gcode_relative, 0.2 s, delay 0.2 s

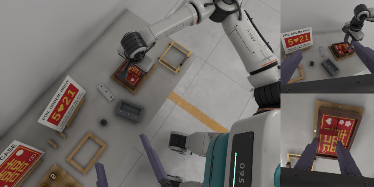R 471 -332 101, -8 -20 -98, 93 -38 0, 45. L 447 24 345, 47 -75 -47, -65 -65 38, 128. Camera 445 26 859, -1 -31 -95, -97 -23 9

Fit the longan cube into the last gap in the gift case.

T1 G91 G1 X-0.5 Y-1.0 Z-1.7 A-1.2 B-0.1 C0.0 S42.6
T2 G91 G1 X0.0 Y0.1 Z0.0
